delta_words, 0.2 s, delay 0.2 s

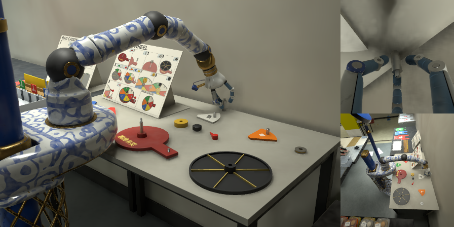R 223 537 1575, 39 91 12, 47 -31 83, 38, tips 0 -27 147, 23 13 146, -23 13 146. Base. Camera 576, -1 35 94, 100 2 0

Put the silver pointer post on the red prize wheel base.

R right 0 close 11t500507500i495498500m505498500 B500500500
